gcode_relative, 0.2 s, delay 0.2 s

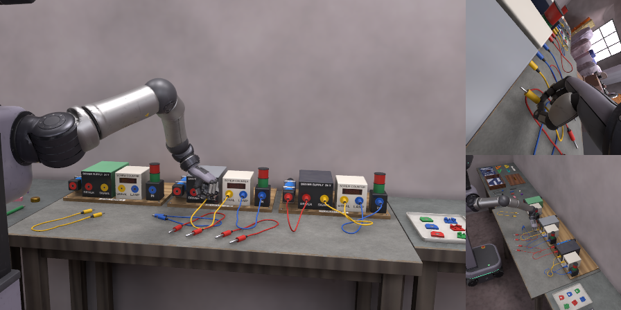R 518 -400 44, -3 1 -100, -17 -99 0, 0, tips 13 31 90, 16 43 92, 6 38 53, -8 36 48. Base. Camera -897 -689 469, 97 14 -19, 15 -99 1

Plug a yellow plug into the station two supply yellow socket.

G91 G1 X6.6 Y0.4 Z1.2 A0.1 B-0.7 C-0.3 S0.6
